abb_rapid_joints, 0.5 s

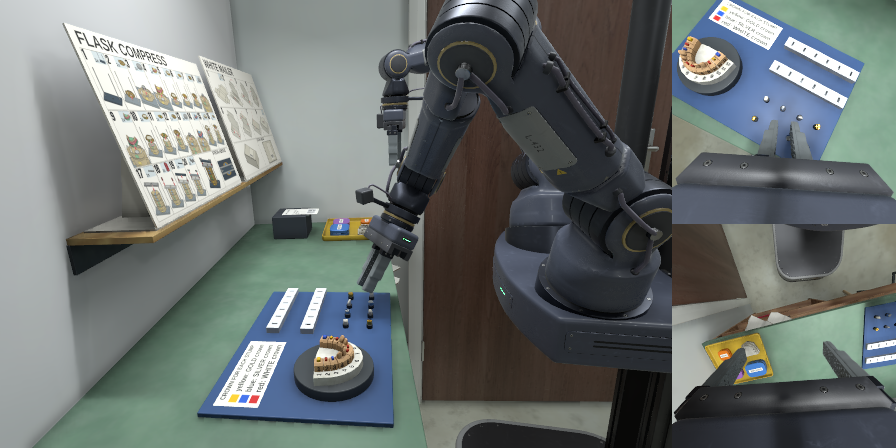R joints -9 10 5 97 -21 79 20, 411 -204 258, 0 0 -100, 0 100 0, 110. L joints 16 41 45 126 -94 67 -58, 434 159 68, 43 26 -87, 51 -86 -1, 17. Torso joints 475. Camera 325 803 368, 24 -93 -27, -97 -23 -5
T_ROB_R: MoveAbsJ [-9.3,10.3,5.3,96.5,-20.8,79.2,19.5], vmax, fine, tool0;
T_ROB_R: g_MoveTo 110.0;
T_ROB_L: MoveAbsJ [16.0,41.1,45.1,125.8,-93.8,67.3,-58.1], vmax, fine, tool0;
T_ROB_L: g_MoveTo 16.7;
Set_torso [474.6];

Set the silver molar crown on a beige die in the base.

T_ROB_R: MoveAbsJ [-9.2,10.3,5.2,96.6,-20.7,79.1,19.5], vmax, fine, tool0;
T_ROB_L: MoveAbsJ [12.6,47.2,42.5,125.2,-97.6,69.4,-51.0], vmax, fine, tool0;
